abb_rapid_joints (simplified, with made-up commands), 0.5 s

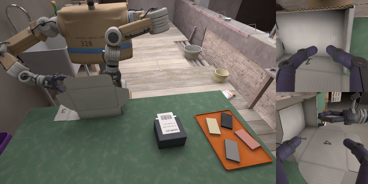R joints 42 68 -65 120 -17 24 55, 342 -132 154, 18 96 -22, 4 21 98, 79, tips 0 -47 146, 0 48 147. L joints 106 14 -102 103 -66 12 90, 363 66 108, -2 -21 -98, 1 98 -21, 15, tips 0 16 146, 0 -16 146. Torso joints 463. Base. Camera 958 189 615, -75 3 -66, 9 99 -5
T_ROB_R: MoveAbsJ [42.0,68.4,-64.7,120.1,-17.0,24.0,54.8], v10, fine, tool0;
T_ROB_R: g_MoveTo 78.6;
T_ROB_R: Set_thumb [0.0,-47.1,146.1];
T_ROB_R: Set_index [0.0,48.2,146.6];
T_ROB_L: MoveAbsJ [105.7,14.0,-102.0,102.9,-66.4,12.0,90.1], v10, fine, tool0;
T_ROB_L: g_MoveTo 15.2;
T_ROB_L: Set_thumb [0.0,15.8,145.6];
T_ROB_L: Set_index [0.0,-16.0,146.1];
Set_torso [463.0];
Set_base [0.0,0.0,0.0];

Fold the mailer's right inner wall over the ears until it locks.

T_ROB_R: MoveAbsJ [33.9,78.5,-68.9,102.9,-16.9,49.2,39.2], v300, fine, tool0;
T_ROB_R: g_MoveTo 60.9;
T_ROB_R: Set_thumb [0.0,-38.0,146.1];
T_ROB_R: Set_index [0.0,38.4,146.7];
T_ROB_L: MoveAbsJ [92.4,11.0,-106.1,92.9,-54.7,3.2,82.1], v200, fine, tool0;
T_ROB_L: g_MoveTo 13.4;
T_ROB_L: Set_thumb [0.0,15.5,146.4];
T_ROB_L: Set_index [0.0,-14.8,146.5];
Set_torso [465.7];
Set_base [0.1,-0.2,0.0];
